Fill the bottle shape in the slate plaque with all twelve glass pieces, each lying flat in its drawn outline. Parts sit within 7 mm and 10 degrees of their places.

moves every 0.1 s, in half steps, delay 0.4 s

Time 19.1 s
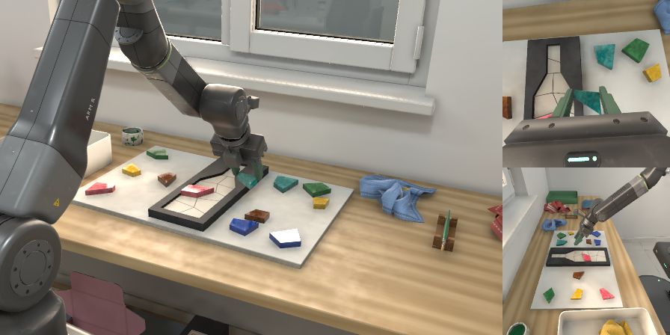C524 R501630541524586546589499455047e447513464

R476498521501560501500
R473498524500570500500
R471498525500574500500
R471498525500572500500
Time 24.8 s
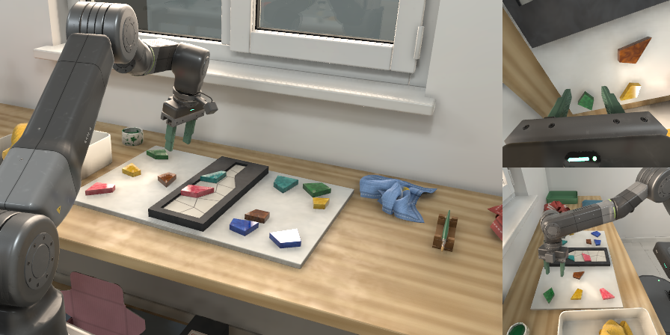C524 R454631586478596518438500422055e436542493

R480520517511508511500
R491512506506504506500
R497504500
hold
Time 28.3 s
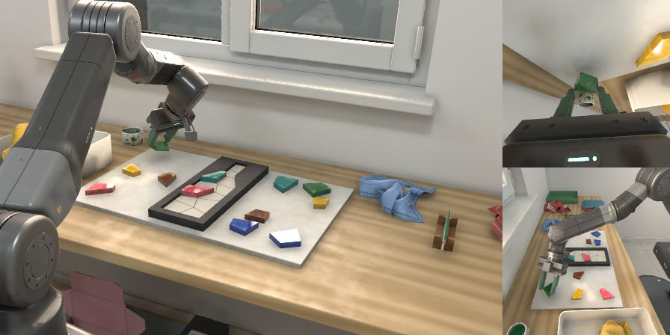C524 R442632597459578548424500435043e438540492

R569498424500532500500
R569498424500532500500
R567498426500530500500
R569498427499530499500
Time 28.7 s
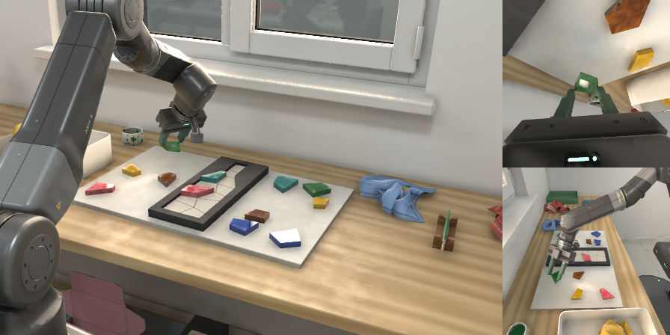C524 R453629585468578554414500449043e441529483

R569500427499532499500
R567500426500532500500
R566502427500530500500
R557506438500524500500
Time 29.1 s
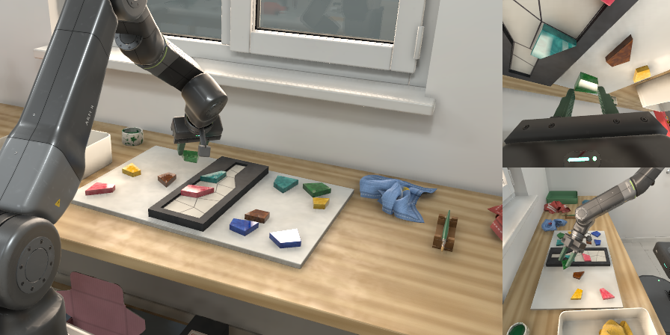C524 R467629569481577561405500470043e445519473

R544512451500520500500
R529516466499514499500
R519514479499508499500
R507508490500504500500
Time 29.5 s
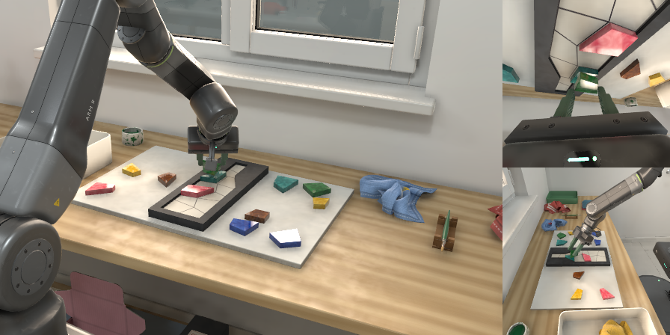C524 R481629553495577563400500493043e448513464

R501502496
hold
hold
hold
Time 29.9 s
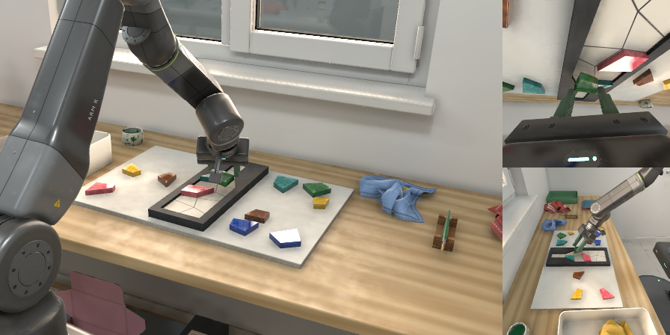C524 R489632545503578563400500504043e451513462

hold
R499498501
hold
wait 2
R499504499
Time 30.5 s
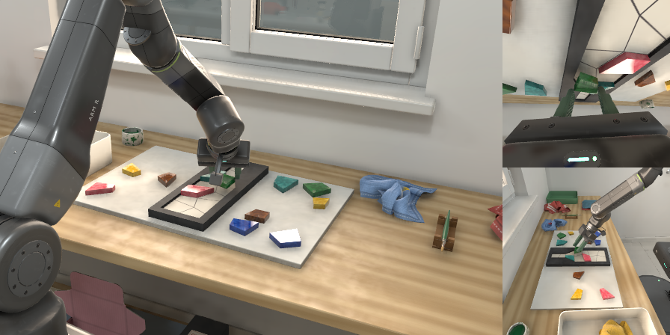C524 R489633545503578563400500504043e451513462

R499508499
R499510499
R499512499
R500512497
R501510499
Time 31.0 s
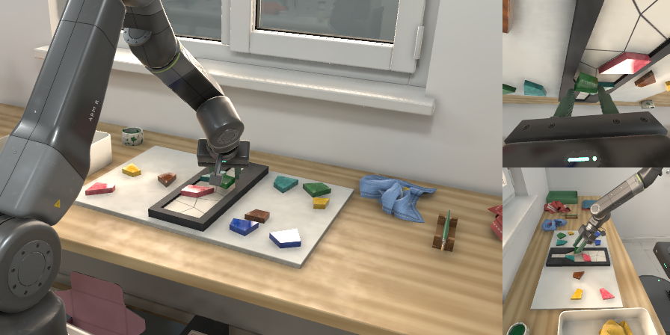C524 R489633545503578563400500504043e451513463

R501508499
R500506497500500500510
R500502497500500500508
R500500497
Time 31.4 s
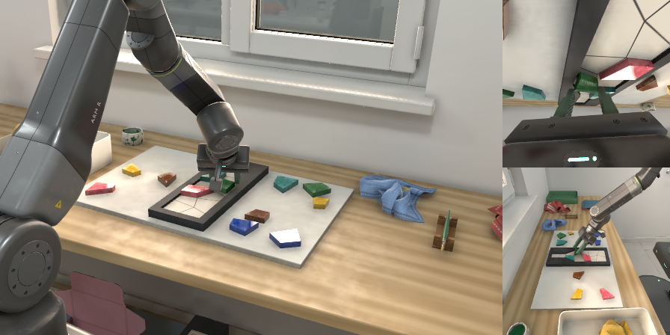C524 R489636545503578563400500504043e452515464

hold
hold
hold
hold
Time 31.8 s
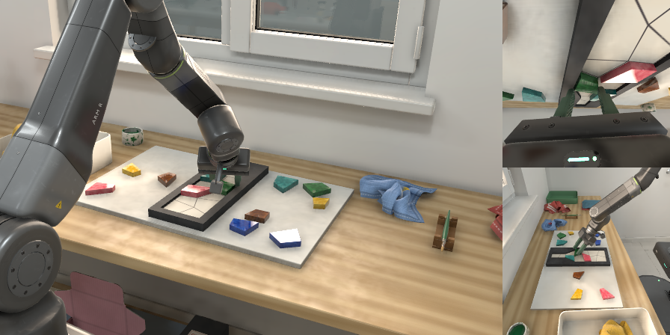C524 R489637545503578563400500504043e453515465

hold
R501488499
R503480500500498500525
R511476503497494500500
R524478507497488500500
R541480513497482500500
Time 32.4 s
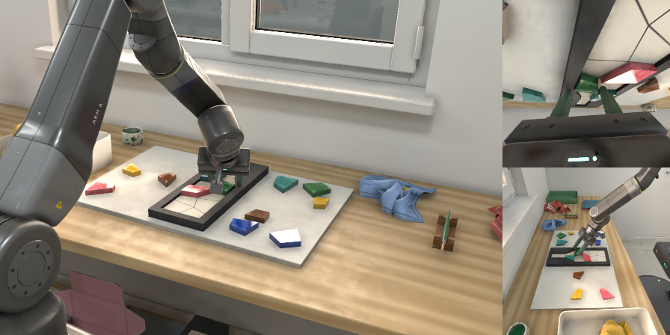C524 R489637545503578563400500504051e453515465

R556486517494474500500
R571492523493466499500
R582496526492462497500
R586498528492460497500
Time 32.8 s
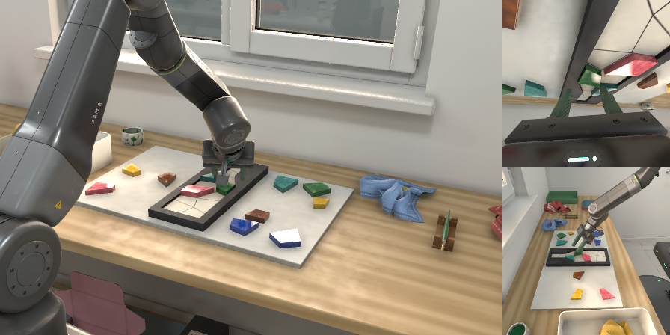C524 R492633546500578562400500500051e453515463

R585500526492460497500
R572508522494466497500
R556514517494474497500
R537516512497482497500
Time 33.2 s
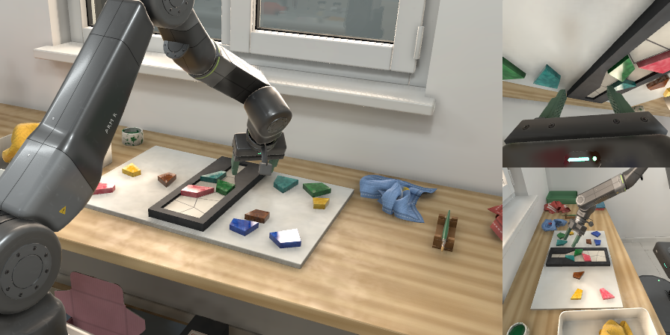C524 R506632551487582556403500477076e464522467

R521516507499490499500
R508510503
R501504501501498499500
hold
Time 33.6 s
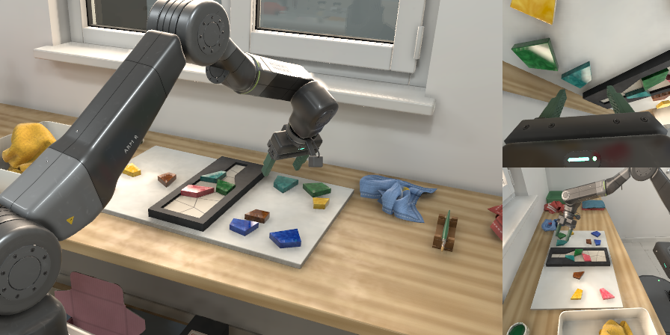C524 R522633555475585546412499453076e476538473

R499498499500500500500
hold
hold
R497506500
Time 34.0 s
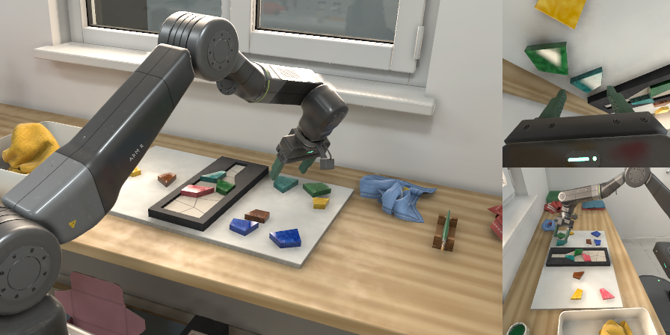C524 R525636556473585545414500448076e479543475

R497516500
R497518500
R499514499
R499510499
R499506499
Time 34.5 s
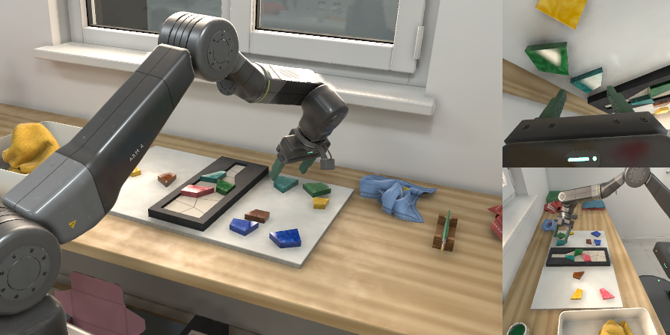C524 R525637556473585545414500448076e479543475

R499502499
R499500499500500500460
R499498499500500500460
R499498499500500500460
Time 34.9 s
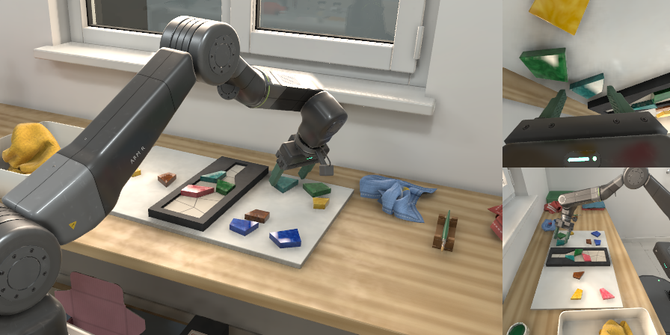C524 R525640557473585545414500448076e479545476

hold
R499498499500500500460
R499498499500500500490
R499498499500500500490
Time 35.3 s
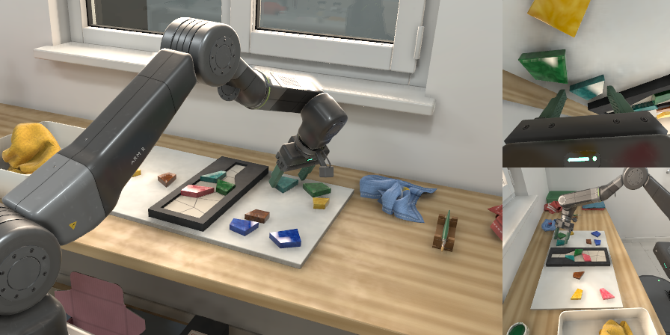C524 R525641557473585545414500448076e480545476

R499498499500500500490
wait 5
R496482499
R493464496
R486454489501498499500
R475458480
R458466469500496500500
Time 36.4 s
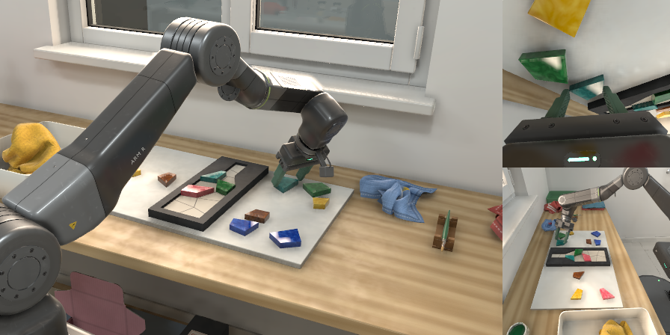C524 R525640556473585544414499448062e480545476

R442474458500492500500
R427484446500490500500
R417490436500488500500
R412496433499488501500
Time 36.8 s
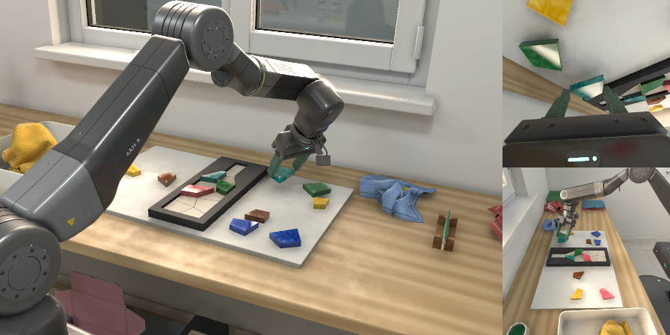C524 R521632554473585545415500448062e477538473

R412498433499488501500
R413500434499488501500
R414500436500488500500
R426506444500490500500
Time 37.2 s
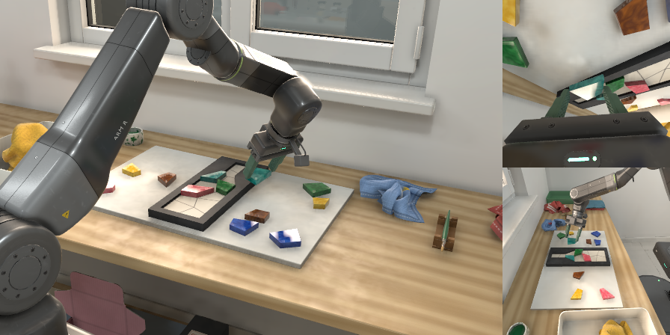C524 R505629542470585543419501441062e469525466

R441510454500492500500
R462512470
R476512481
R487508490499498501500
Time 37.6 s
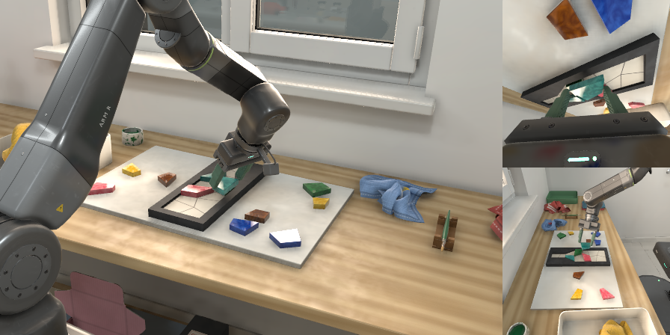C524 R487630529466585540424500435062e460515459

hold
hold
hold
R501502499
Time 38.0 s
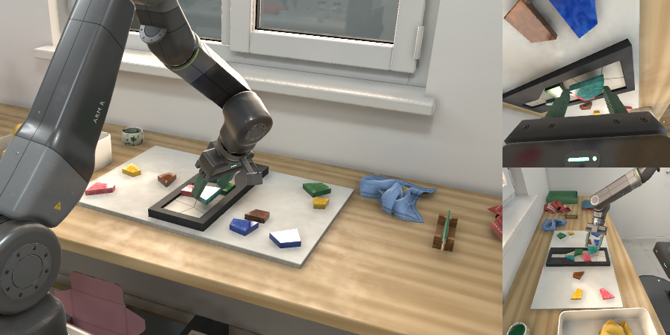C524 R479633524465585539426500433062e456511457

R501508499501502499500
R500510500
R499510499
R499512499
R500512497
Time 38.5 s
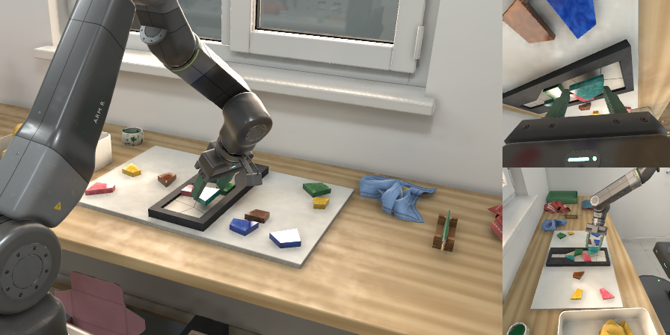C524 R479633523464585538426500432062e457512457

R501510499
R501506499500500500510
R501502499500500500508
hold
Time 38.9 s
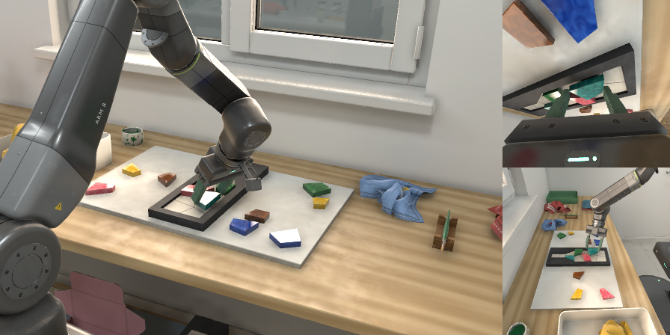C524 R479636524465585539426500433062e457513459

hold
hold
hold
hold
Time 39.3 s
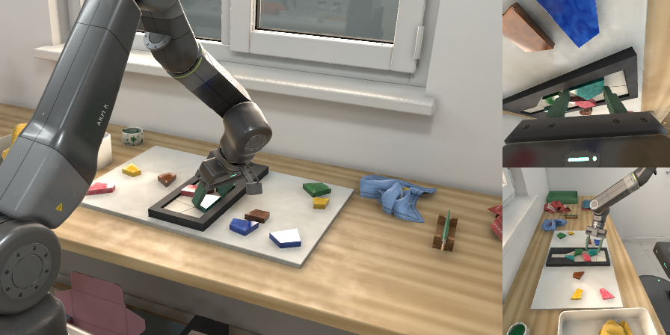C524 R480637523465585539426500433062e458514459

hold
R500488500499500499500
R503476500497498497475
R514472500494494494500
R527474502490490490500
R548480506483484483500
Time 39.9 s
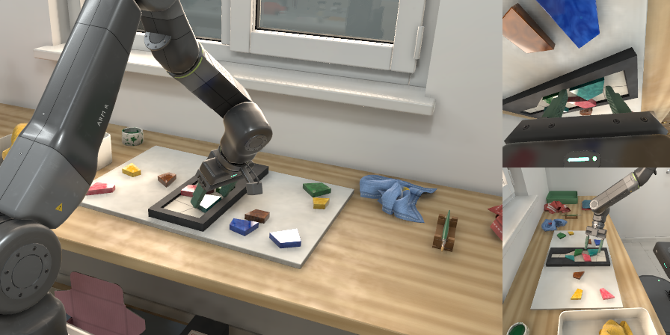C524 R480638523465585539426500433070e458514459

R565486509479476476500
R583492511475470466500
R596494512473466459500
R602496515474464456500
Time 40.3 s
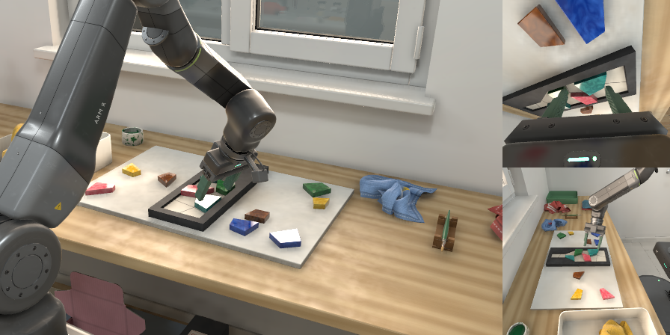C524 R483633524467588534429500430069e457512458

R603500514475464452500
R603500514479464450500
R602498515483464449500
R603502514485464448500
